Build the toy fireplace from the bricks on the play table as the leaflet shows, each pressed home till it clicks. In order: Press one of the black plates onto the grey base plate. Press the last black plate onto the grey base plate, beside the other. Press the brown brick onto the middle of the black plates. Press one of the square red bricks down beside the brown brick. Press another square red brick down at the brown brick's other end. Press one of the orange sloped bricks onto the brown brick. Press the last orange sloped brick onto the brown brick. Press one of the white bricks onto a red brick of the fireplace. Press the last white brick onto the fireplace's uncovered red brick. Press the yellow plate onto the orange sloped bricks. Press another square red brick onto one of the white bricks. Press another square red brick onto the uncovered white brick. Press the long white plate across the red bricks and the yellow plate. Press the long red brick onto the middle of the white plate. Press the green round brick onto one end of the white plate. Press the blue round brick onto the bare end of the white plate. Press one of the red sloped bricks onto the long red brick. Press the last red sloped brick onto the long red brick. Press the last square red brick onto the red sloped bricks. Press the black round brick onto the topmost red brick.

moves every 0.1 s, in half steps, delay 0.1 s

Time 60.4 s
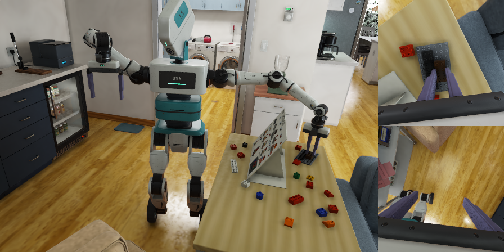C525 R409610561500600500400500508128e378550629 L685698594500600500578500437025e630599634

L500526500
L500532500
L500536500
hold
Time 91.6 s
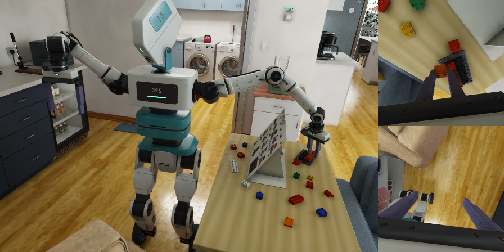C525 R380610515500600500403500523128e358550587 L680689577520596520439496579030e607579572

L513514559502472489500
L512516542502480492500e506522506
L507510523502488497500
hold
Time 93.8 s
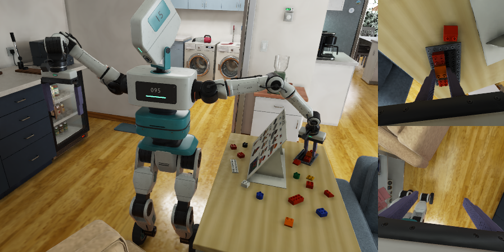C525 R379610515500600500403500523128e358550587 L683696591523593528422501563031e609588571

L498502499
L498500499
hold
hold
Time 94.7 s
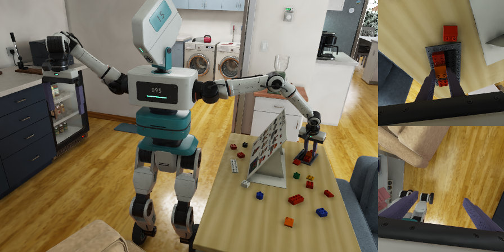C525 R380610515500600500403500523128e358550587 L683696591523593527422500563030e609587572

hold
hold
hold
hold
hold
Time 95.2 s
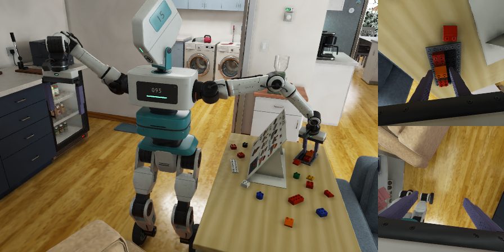C525 R380610515500600500403500523128e358550587 L683696591522594527423500564046e609587572

hold
L498470499499498502500
L497438493497498501500
L492416479495498501500
L483418459493496503500
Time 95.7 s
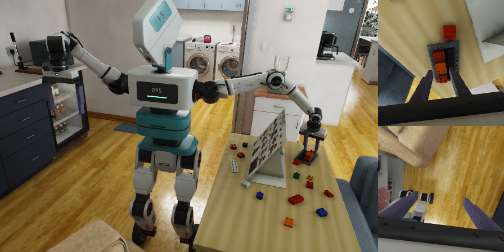C525 R380610515500600500403500523128e358550587 L683690591522594526422500563046e608582573

L475448433495496504500
L468484410494496506500
L464506401492494505500
L462512402493494503500e493490473
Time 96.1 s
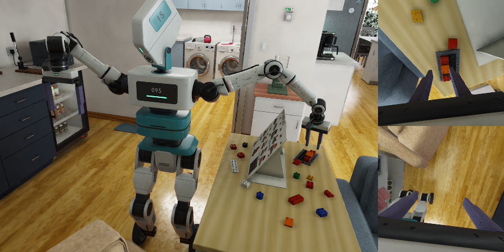C525 R380610515500600500403500523128e358550587 L677678574518596522420501560046e603570568

L460512401493496503500
L460512401492496505500
L456512403492496505500
L454514402493496503500
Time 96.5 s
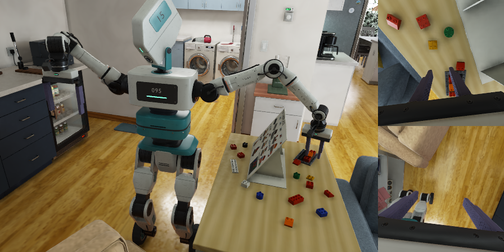C525 R380610515500600500403500523128e359550587 L669680555516597519418502558046e602569563

L453512404493496503500
L452512405492496505500
L452512405492496505500
L450512406494496506500e502514478
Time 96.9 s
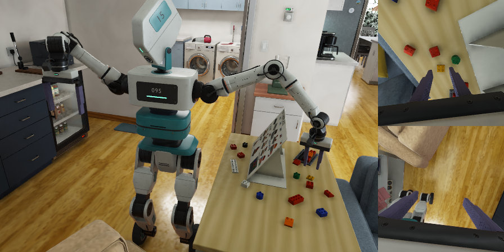C525 R380610515500600500403500523128e359550587 L659683534513598515416502555046e601569556

L448512408494496506500
L448512408493494503500
L446512408493494503500
L443512409492496505500
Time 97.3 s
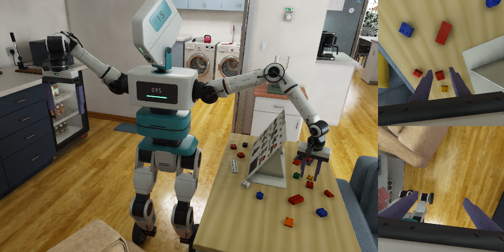C525 R380610515500600500403500523128e358550587 L646686511509599511414502551046e601574548

L442512411492496505500
L443510409493496503500
L440512410493496503500
L437512410492496505500
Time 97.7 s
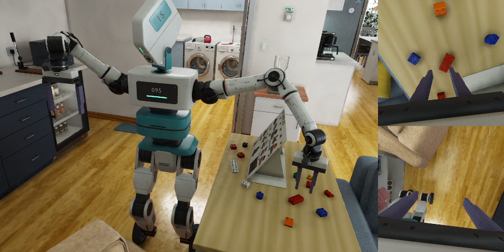C525 R380610515500600500403500523128e358550587 L634688494506600508413502549046e601578542

L436510412492496505500
L436508412492496505500
L437512415492496505500
L443520425494496506500
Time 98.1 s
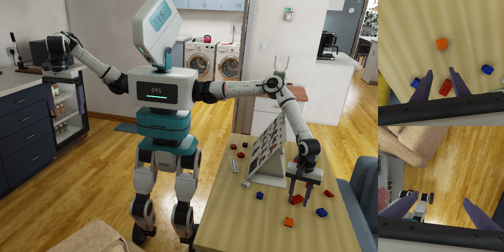C525 R380610515500600500403500523128e358550587 L619691472503600503411501545046e595584529

L457526448495498504500
L475530471496498502500
L489520487
hold
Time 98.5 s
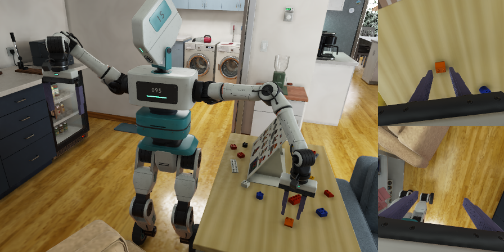C525 R380610515500600500403500523128e358550587 L611697463500600501410500543046e591588522

hold
hold
hold
hold
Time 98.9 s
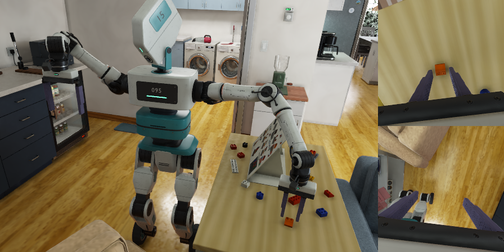C525 R380610515500600500403500523128e358550587 L611697462500600500410500543046e591588522

L501518498
L501536498499500502491
L497536501499502502500e482512475
L500520500e467492466
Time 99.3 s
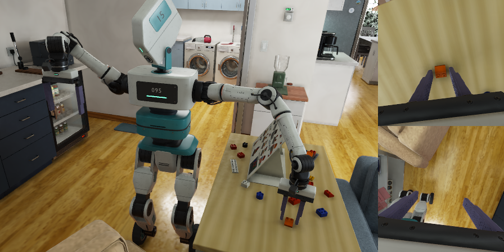C525 R380610515500600500403500523128e358550587 L611702462499600500410499543046e591591520

L501506498498500499500e479492478
L503500499e492496493
Le498498499
L500500500501500498462
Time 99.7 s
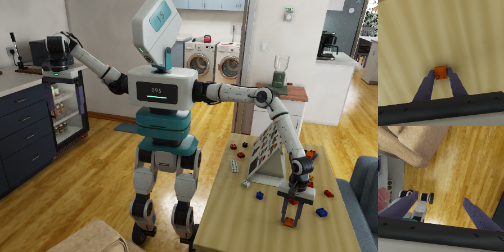C525 R380610515500600500403500523128e358550587 L611703462500600499410500544037e586590516

hold
L500500500500500500500
hold
hold
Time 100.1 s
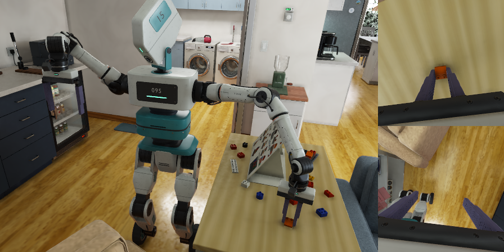C525 R380610515500600500403500523128e358550587 L611703462500600500410500544030e586589516

hold
L506486506500510500500
L512474512500522500500
L514474516500530500500
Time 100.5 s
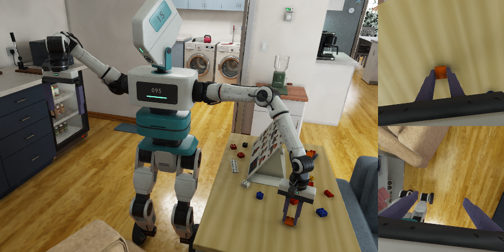C525 R380610515500600500403500523128e358550587 L612701463500600499412500548030e586588517

L517482518500534500500
L519486519500538500500
L520488521502538501500
L518490520503538499500
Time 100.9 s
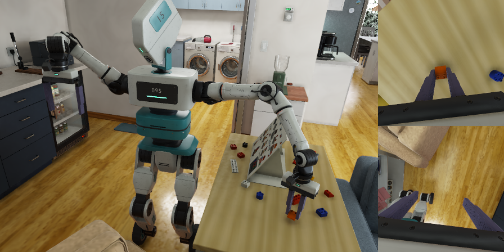C525 R380610515500600500403500523128e358550587 L616697467500600499429500570030e590585522

L519490519501538498500
L519490519500538500500
L521492520500536500500
L521494520500536500500
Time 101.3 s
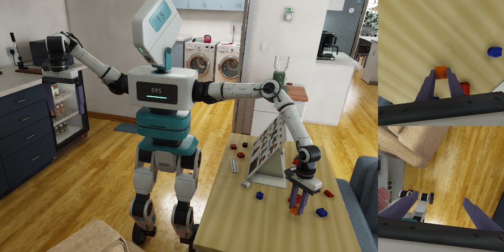C525 R380610515500600500403500523128e358550587 L620695471500600500452500588030e594585527

L521494520500538500500
L521492520500538500500
L520492521500538500500
L520494521501538498500
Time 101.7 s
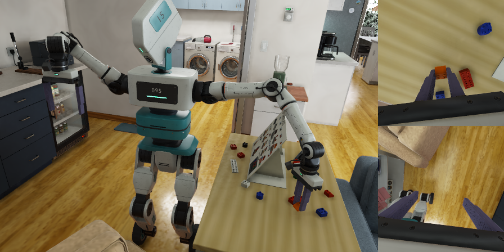C525 R380610515500600500403500523128e358550587 L625693475500600500479500598030e598585532

L519494519501538498500
L521494520500536500500
L521494522500536500500
L520496521500538500500
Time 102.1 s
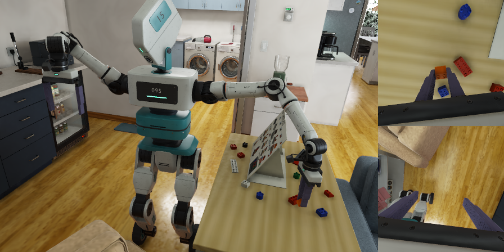C525 R380610515500600500403500523128e358550587 L629692480500600500507500600030e601586537

L521494520500538500500
L521494520500538500500
L520496521501538498500
L520496521501538498500
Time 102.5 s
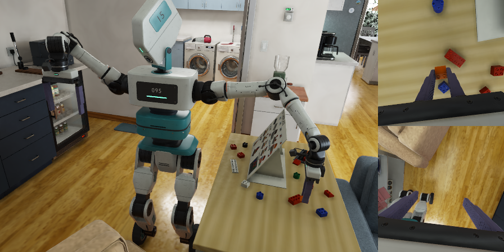C525 R380610515500600500403500523128e358550587 L634691484500600500536500593030e603587542

L521494520500538500500
L521494520500536500500
L520496521500536500500
L520496521500538500500
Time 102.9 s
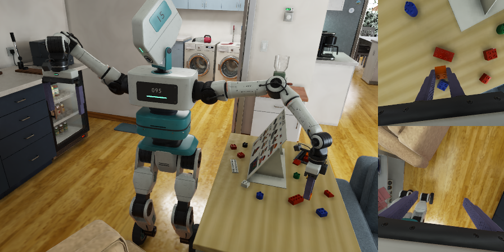C525 R380610515500600500403500523128e358550587 L638690489500600500561500579030e604586545

L521496520502538501500
L523496521503538499500
L521496522501538498500
L520494521500538500500
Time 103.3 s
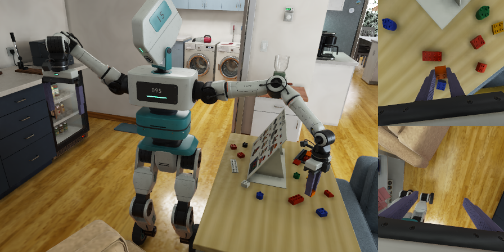C525 R380610515500600500403500523128e358550587 L643689494500600501581499558030e605586548

L520494521500538500500
L521496520500538500500
L521496520500538500500
L520496521500538500500
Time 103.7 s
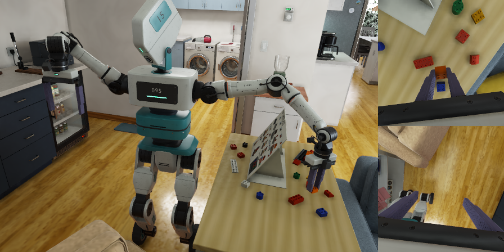C525 R380610515500600500403500523128e358550587 L647688498500600500595500533030e605585550

L520496521500538500500
L523496521500538500500
L523496521503538499500
L521496520503538499500
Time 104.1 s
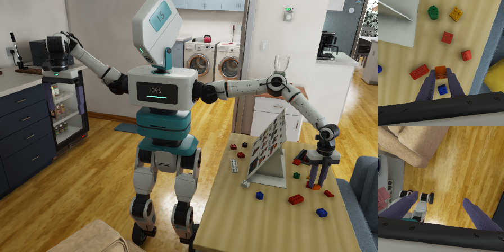C525 R380610515500600500403500523128e358550587 L652687503500600500600500504030e606586552

L520496521500538500500
L520496521500536500500
L521494520500538500500
L520496521500538500500
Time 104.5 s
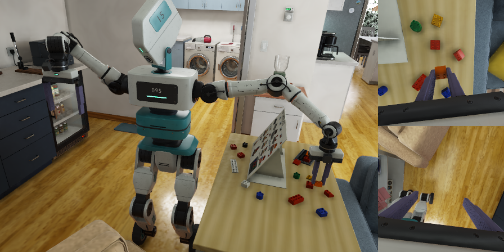C525 R380610515500600500403500523128e358550587 L657686507501600500597499475030e606586553

L521496520500538500500
L523496521500538500500
L520496521500538500500
L520496521500538500500
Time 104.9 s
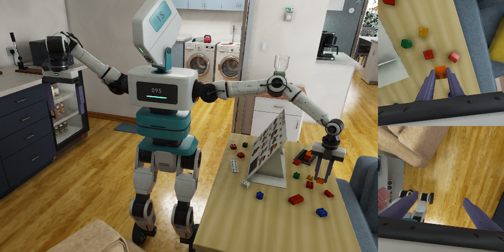C525 R380610515500600500403500523128e358550587 L661685512500600500586500448030e607587554

L521496520503538499500
L521496520503538499500
L520496521500534500500
L512498512500520500500
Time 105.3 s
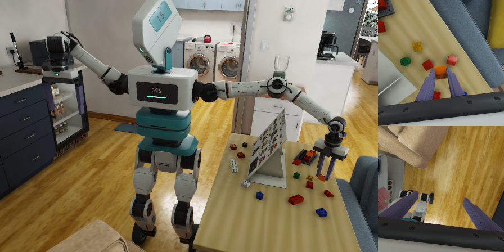C525 R380610515500600500403500523128e358550587 L666684516501600501567500426030e607589555

L503500502500508500500
L500500500
hold
B499500500
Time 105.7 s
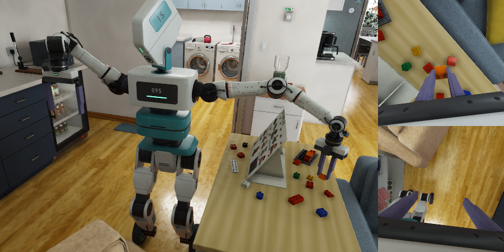C525 R380610515500600500403500523128e358550587 L667684517500600500562500422030e608590555

B491500500
B477500501
B462500501
B451500501
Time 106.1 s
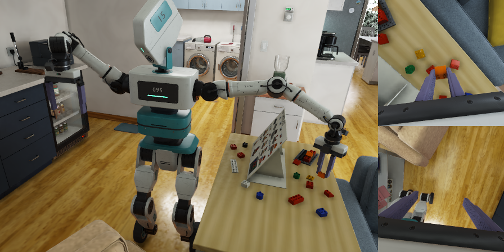C525 R381610520500600501403500523128e360550591 L668684523501600501563500422030e609590560

B445500502
B445500502
B449500502
B458500501
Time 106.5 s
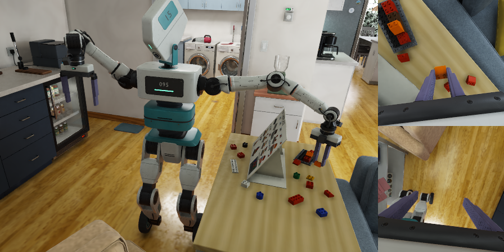C525 R387610544500600500402500522128e365550612 L674684548500600500563500422030e614590583

B472500501
B488500501
B498500508
B502500524
